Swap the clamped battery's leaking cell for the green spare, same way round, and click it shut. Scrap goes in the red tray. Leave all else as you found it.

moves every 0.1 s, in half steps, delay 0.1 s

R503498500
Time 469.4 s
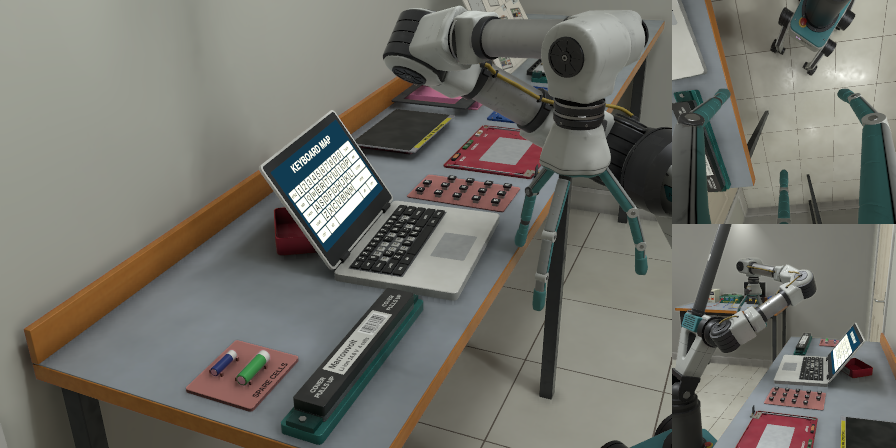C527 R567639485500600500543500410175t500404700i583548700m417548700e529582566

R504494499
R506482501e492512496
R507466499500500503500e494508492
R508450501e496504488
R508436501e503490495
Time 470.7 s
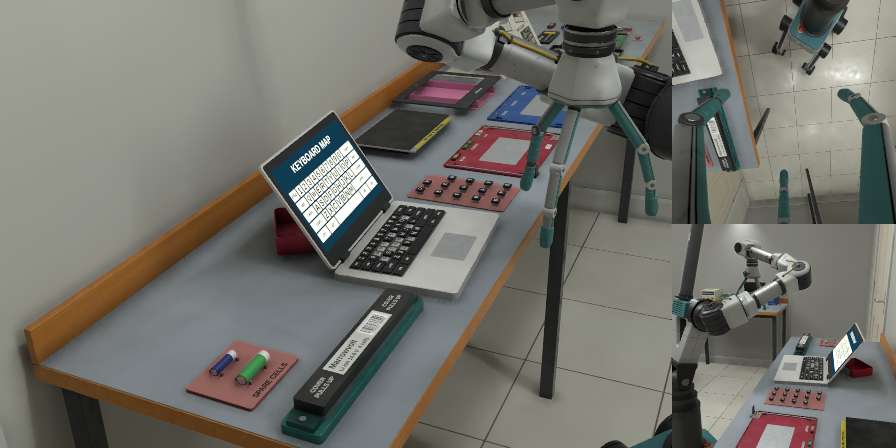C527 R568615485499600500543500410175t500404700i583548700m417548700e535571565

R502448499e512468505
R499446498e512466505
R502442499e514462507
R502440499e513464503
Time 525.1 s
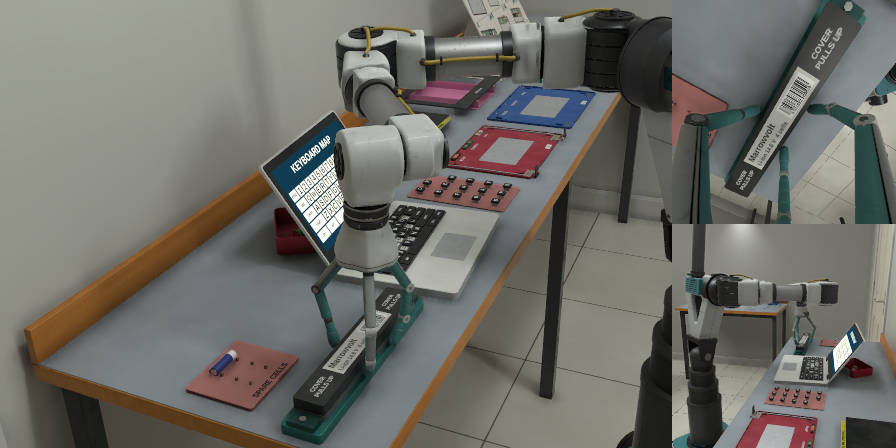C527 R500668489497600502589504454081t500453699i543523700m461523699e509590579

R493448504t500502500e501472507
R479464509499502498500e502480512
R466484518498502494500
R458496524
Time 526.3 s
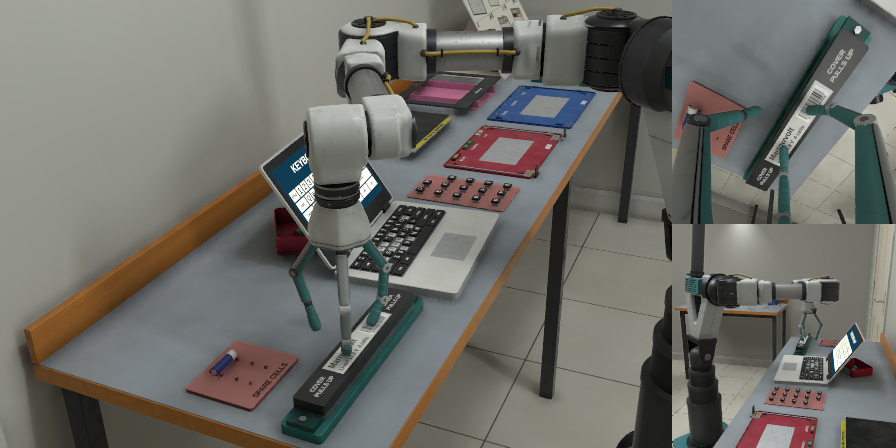C527 R493665493500600499588499453076t500455699i540522698m462522698e509588583

Ri497501502
Rm498501502
R503538503i496501503
Ri496501504m498501503
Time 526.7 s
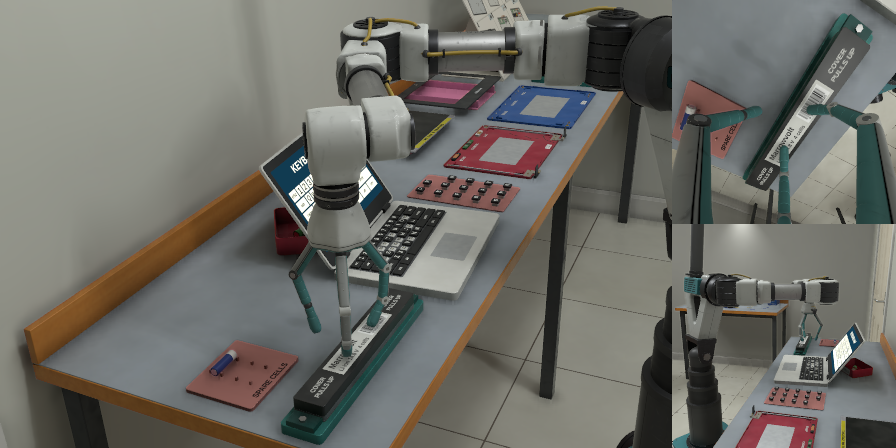C527 R493665492501600499589498454077t500455699i541522697m463522698e509589583

Ri495501504
Rm497501503
R503532503t500494500i500504504m491505503
R503520503t500488500i507508504m484509503
R504496502t500485500i514512504m477513502
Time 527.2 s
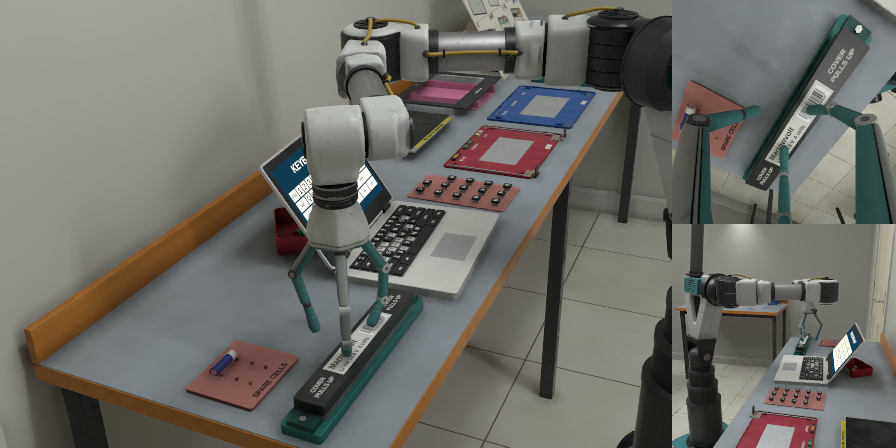C527 R493665493501600499589498454082t500449699i540523699m462523699e509589583

R506462501i517513503m474513501
R507430499i520513502m476512500e502460506
R507396499i513508499m496502499
R506392501i499497498m508496499
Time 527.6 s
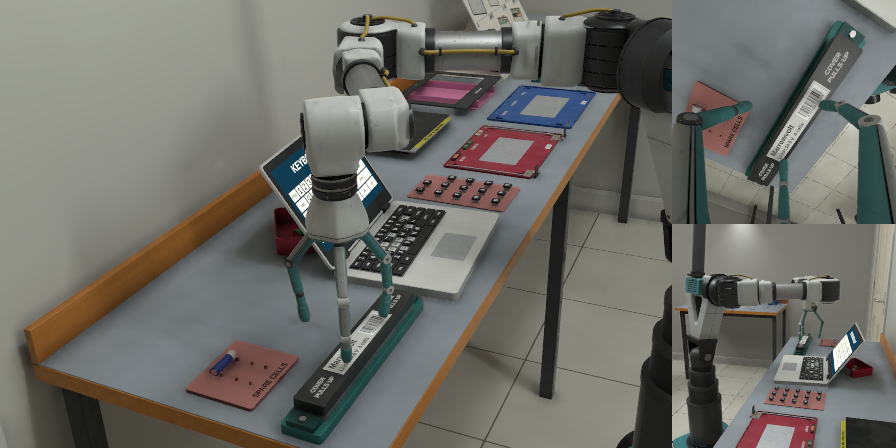C527 R493657493500600500588500453123t500439699i559537702m436536700e509584583

R504414499i495494498m510494499
R504444499i495495499m507496500
hold
hold
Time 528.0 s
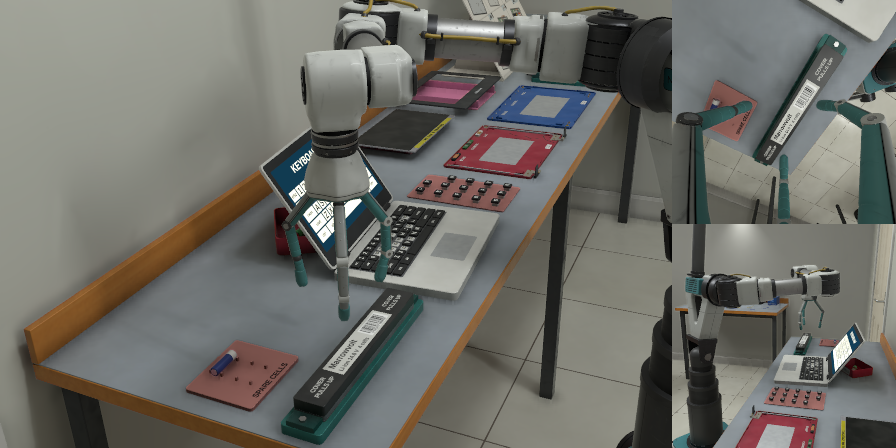C527 R493646493500600500588500453110t500439699i554531700m446531700e510579583

hold
R502498499
hold
hold
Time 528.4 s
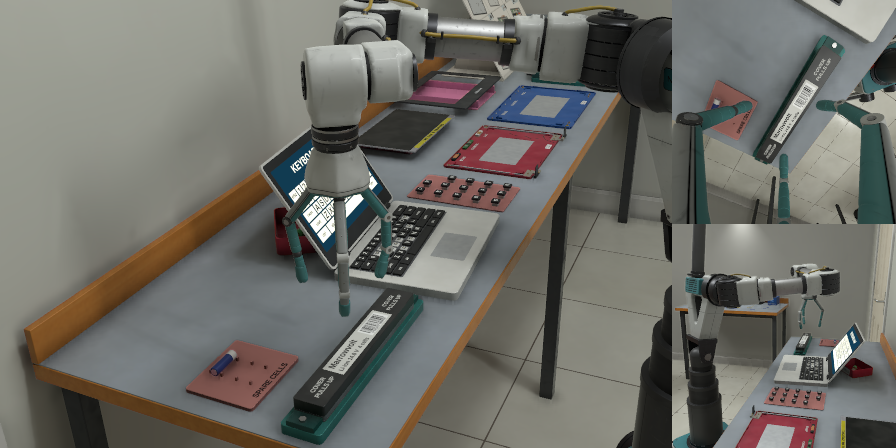C527 R493645493500600500588500453110t500439699i554531700m447530700e510579583

hold
hold
hold
hold
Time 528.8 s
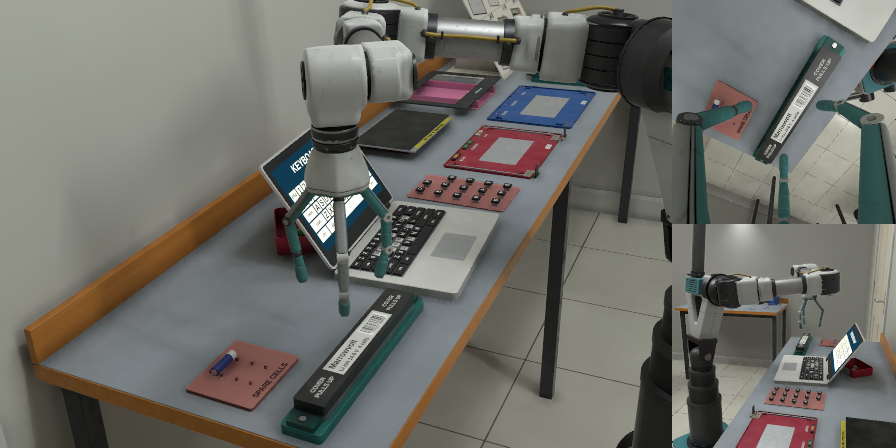C527 R493645493500600500588500453110t500439699i554531700m447530700e510579583

done
